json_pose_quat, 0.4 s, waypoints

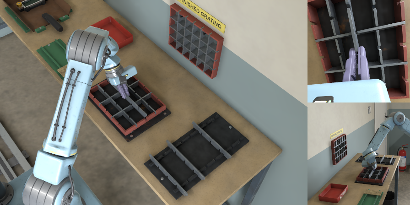R 488 231 51, 0 -55 -83, -100 0 0, 5. Base. Camera -5 -535 1145, 40 48 -78, 77 -64 0
{"arm": {"position": [0.488, 0.231, 0.051], "rotation": [0.205, 0.678, -0.676, 0.202], "gripper": 0.005}, "base": [0.000, 0.000, 0.000]}

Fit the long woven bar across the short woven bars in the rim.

{"arm": {"position": [0.488, 0.231, 0.042], "rotation": [0.203, 0.679, -0.677, 0.200], "gripper": 0.000}}
